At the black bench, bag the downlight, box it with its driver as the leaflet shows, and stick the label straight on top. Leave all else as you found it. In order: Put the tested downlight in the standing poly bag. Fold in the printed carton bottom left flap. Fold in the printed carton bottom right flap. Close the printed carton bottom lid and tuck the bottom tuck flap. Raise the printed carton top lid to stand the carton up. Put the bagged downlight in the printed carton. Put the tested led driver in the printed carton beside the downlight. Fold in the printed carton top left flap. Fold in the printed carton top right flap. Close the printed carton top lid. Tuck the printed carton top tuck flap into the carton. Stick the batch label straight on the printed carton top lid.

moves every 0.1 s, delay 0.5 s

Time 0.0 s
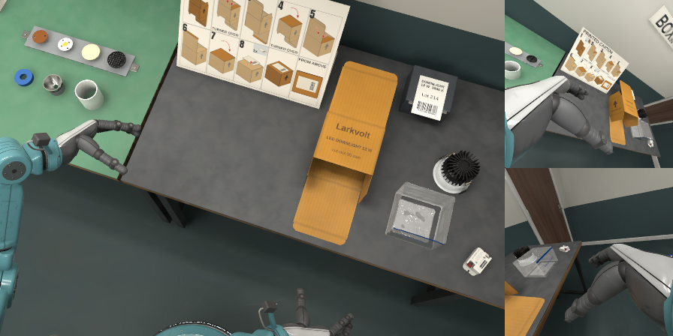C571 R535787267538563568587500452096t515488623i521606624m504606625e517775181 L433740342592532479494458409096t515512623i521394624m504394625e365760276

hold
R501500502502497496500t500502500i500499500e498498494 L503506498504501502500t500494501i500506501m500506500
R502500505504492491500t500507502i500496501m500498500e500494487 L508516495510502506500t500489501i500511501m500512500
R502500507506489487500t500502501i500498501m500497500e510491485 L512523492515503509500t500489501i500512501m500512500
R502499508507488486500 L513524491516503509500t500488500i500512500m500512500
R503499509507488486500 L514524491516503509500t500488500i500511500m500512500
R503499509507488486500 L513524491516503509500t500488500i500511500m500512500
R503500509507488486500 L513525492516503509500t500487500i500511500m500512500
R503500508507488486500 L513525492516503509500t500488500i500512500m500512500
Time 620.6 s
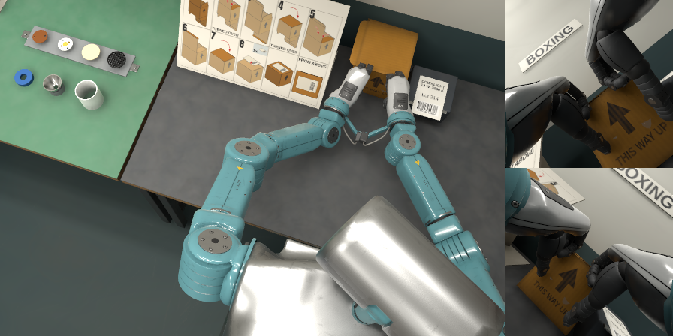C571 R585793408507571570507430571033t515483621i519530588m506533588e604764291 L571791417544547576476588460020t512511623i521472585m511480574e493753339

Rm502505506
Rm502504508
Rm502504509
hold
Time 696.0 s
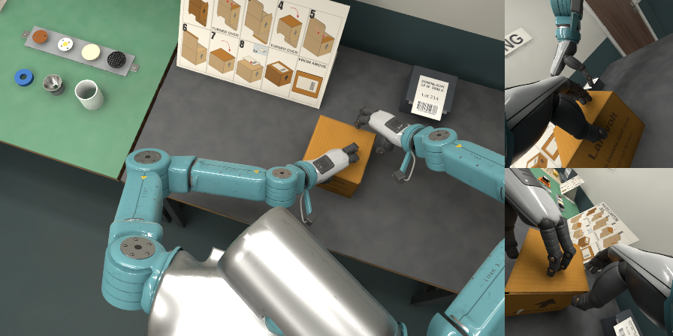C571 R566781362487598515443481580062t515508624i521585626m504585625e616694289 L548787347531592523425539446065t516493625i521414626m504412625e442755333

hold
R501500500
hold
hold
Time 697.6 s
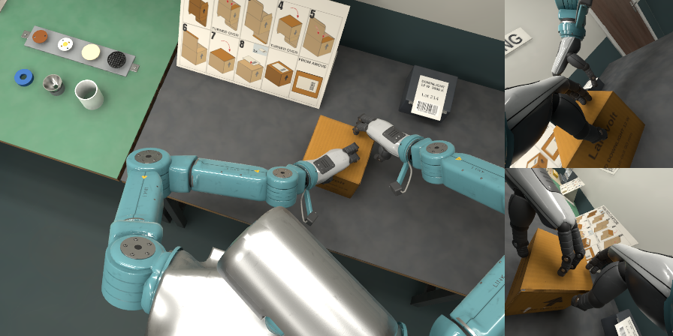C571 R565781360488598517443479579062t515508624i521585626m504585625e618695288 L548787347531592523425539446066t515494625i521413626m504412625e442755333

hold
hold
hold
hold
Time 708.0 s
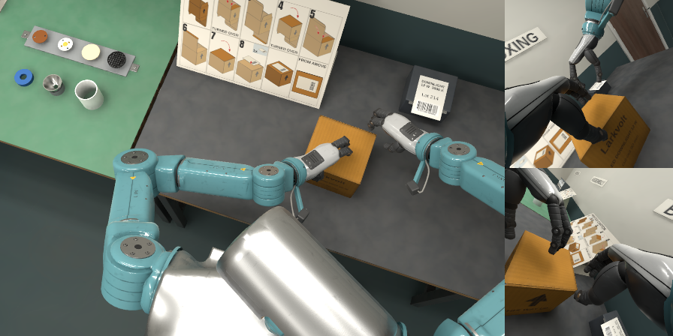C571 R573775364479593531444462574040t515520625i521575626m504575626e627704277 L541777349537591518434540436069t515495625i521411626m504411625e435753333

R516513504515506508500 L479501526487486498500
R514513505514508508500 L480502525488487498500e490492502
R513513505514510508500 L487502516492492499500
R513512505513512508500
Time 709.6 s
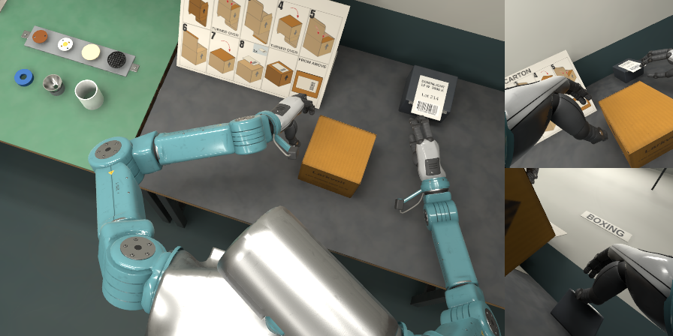C571 R598793374496545589494411544036t515521624i521572626m504572626e602769255 L526774368539592498464513407069t515495625i521411626m504411625e426747335

R505504503499510501500
R504503502499507500500
R502502502500504500500
R500501501500502500500
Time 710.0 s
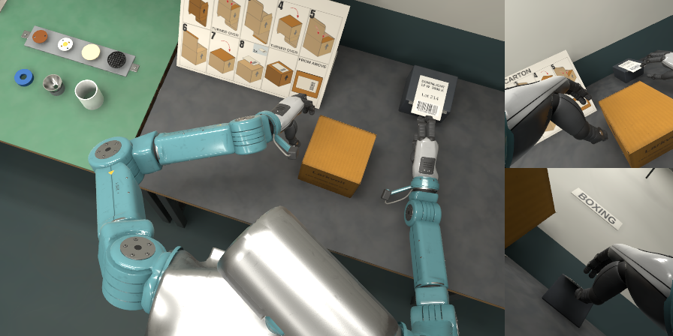C571 R603797377518546587508411545036t515521624i521572626m504572626e587776256 L526774368539592498464513407069t515495625i521411626m504411625e426747335

hold
R500499500500501500500
hold
hold
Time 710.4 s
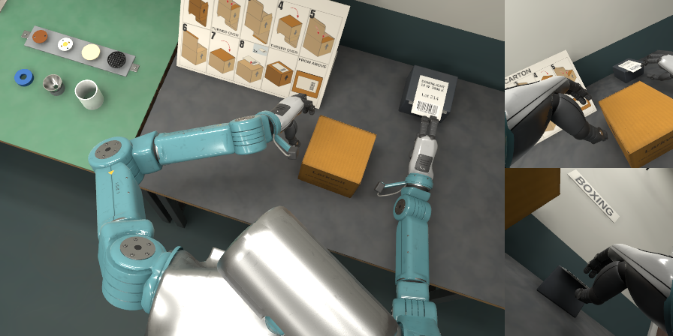C571 R605799377527547584514412545036t515521624i521572626m504572626e579777258 L526774368539592498464513407069t515495625i521411626m504411625e426747335

hold
hold
hold
hold
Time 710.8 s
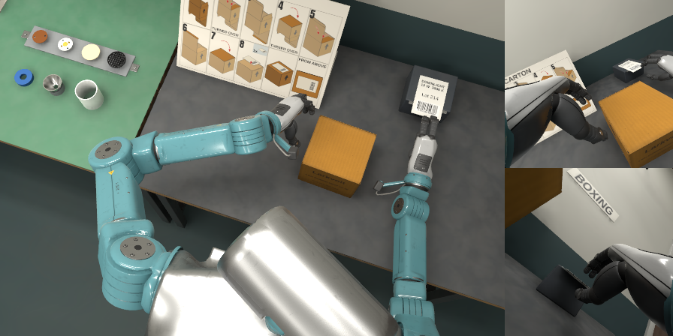C571 R605799377528547584515412545036t515521624i521572626m504572626e578777259 L526774368539592498464513407069t515495625i521411626m504411625e426747335

hold
R501500508t500505500i500494500m500494500 Lt500497500i500505500m500506501
R503500515 Lt500491499i500510500m500511500
R504500518i500493500m500494500 Li500511500m500512500
R505500517t500504500i500493500m500494500 Lt500490500i500511500m500512500
R505500516t500504500i500493500m500494500 Lt500489500i500512500m500512500
R505500515t500504500i500493500m500494500 Lt500490500i500511500m500505500
R503500509t500504500i500493499m500494499 Lt500490500i500506500m500506500
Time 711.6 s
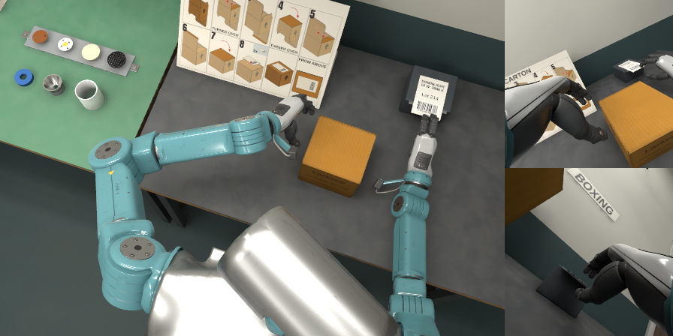C571 R606799381528547584515412545029t515524624i521568626m504568626e579776262 L526774368539592498465513407062t515493625i521415626m504416626e426747335

R501500503t500504500i500493500m500494500 Lt500500499m500502500
Rt500505500i500494500m500494500 Lt500495499i500505499m500505499
Rt500505500i500494500m500495500 Lt500498500i500501500m500502500
Rt500505500m500494500 Lt500496499i500504499m500502499
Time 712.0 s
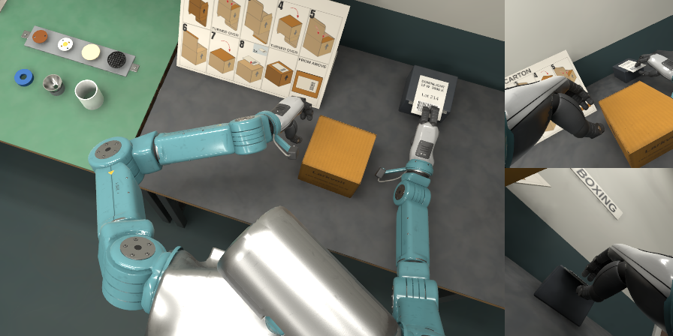C571 R608799388528547584515412545017t515529624i521560626m505561626e581771271 L526774368539592498465513407035t515480624i521429626m504429625e426747335

Rt499505500i500498499 Lt500501500i500498500m500499500
Rt499505500 Lt500500501
Rt500506498i499494498m500497498
Rt502516494i499486495m500494496
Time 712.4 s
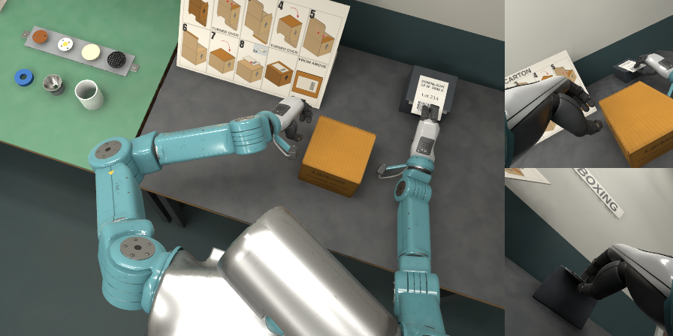C571 R608799388528547584515412545005t516534624i521554626m505555626e581771272 L526774368539592498464513407026t515475624i521434625m504433625e426747335

Rt503526488i498480491m500489494 Lt500499500
Rt503527487i498479490m501489494
Rm501489494
hold
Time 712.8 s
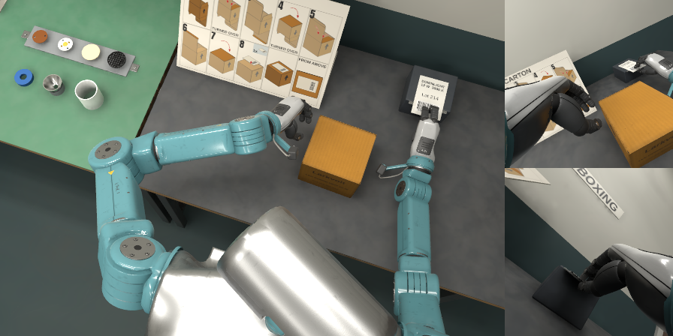C571 R608798388528547584515412545001t515537625i521552626m504553627e581771272 L526774368539592498464513407027t515475624i521433625m504433625e426747335

Ri498479490 L501500501
hold
hold
hold
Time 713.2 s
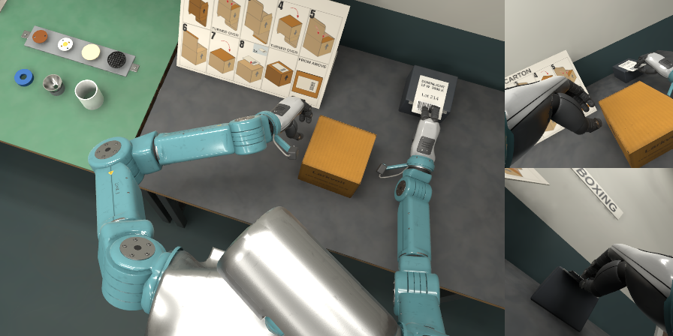C571 R608798388528546584515411544000t515540623i521551626m505551625e581771272 L526774368539592498464513407026t515474625i521432625m504432625e426747335

R500496500
R500486500
R499474498
R498464494500499500500
R496461492500498500500
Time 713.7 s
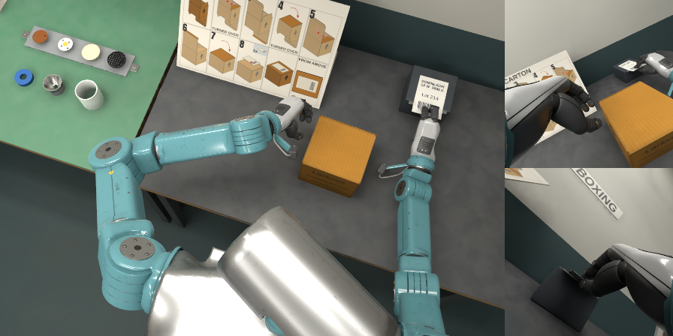C571 R608798388528546584515411544000t515540623i521550626m505551625e581771272 L526774368539592498464513407026t515474625i521432625m504432625e427747335

R494464492501496500500
R489472491501491500500
R485480489502486500500
R481486488502483501500
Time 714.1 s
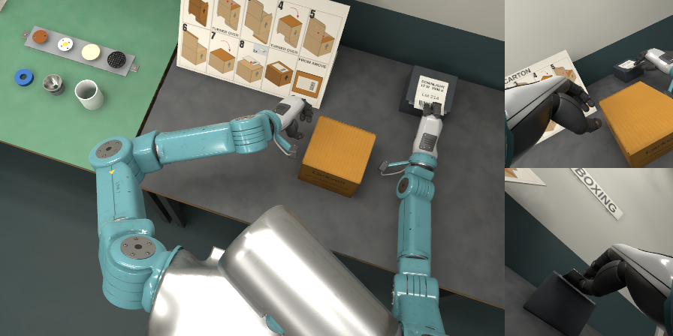C571 R608790388528547584515412545000t515541623i521550625m505551625e579774267 L526774369539592498464513407026t515474625i521432625m504432625e427747335

R480490488502482501500
R479491488501481501500t504523489
R479491488501481501500
R480491488502481501500
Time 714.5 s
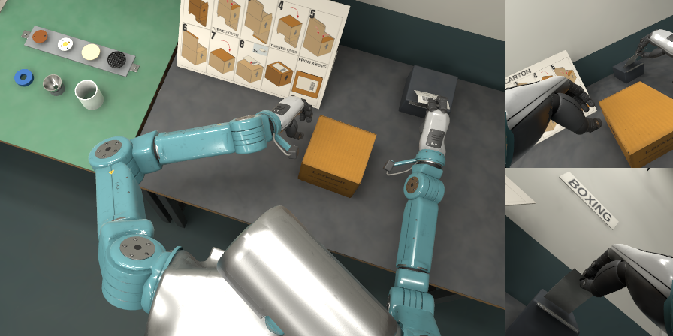C571 R604777384519547586510412546000t515541623i521550625m505551625e583776260 L526774368539592498464513407026t515474625i521432625m504432625e427747335

R480492488502480501500
R481492488501480501500
R481491488501481501500
R481490488501481501500
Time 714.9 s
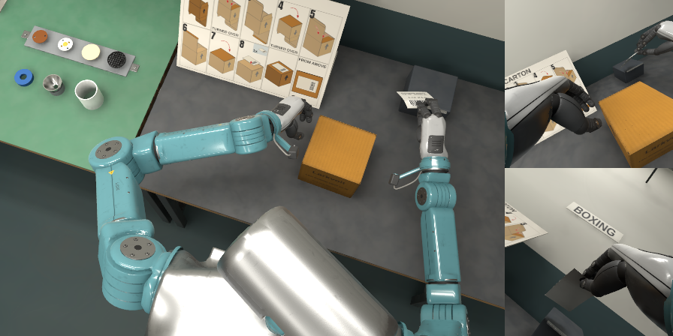C571 R594772379496545589500411545000t516541623i521550625m505551625e603768254 L526774368539592498464513407026t515474625i521432625m504432625e427747335

R480491488501480501500
R480491489501480500500
R480491489502481500500
R480490489501481501500
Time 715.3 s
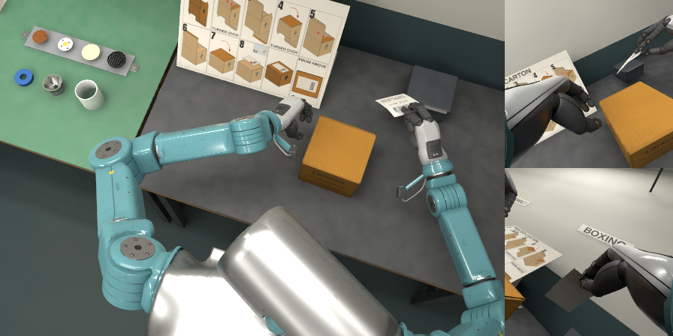C571 R584768374472543586489410542000t516541623i521550625m505551625e618755256 L526774368539592498465513407026t515474625i521432625m504432625e427747335

R479490489501481501500
R479490490501481501500
R479491490501481501500
R479491490501481500500
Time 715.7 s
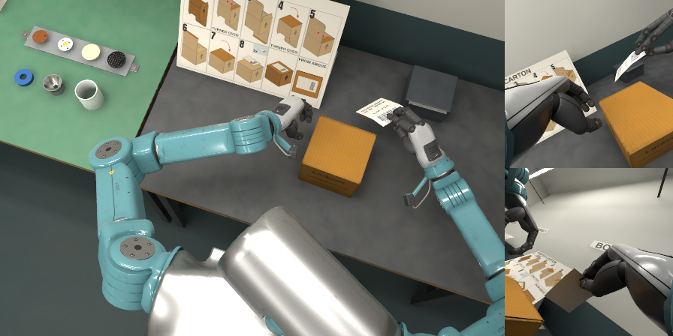C571 R575764369449541575478409535000t516541623i521550625m505551625e623745261 L526774368539592498465513407026t515474625i521432625m504432625e427747335

R479491491501481500500e494488522
R482492492501484500500e494490520
R485494493501487501500
R489496494501490501500
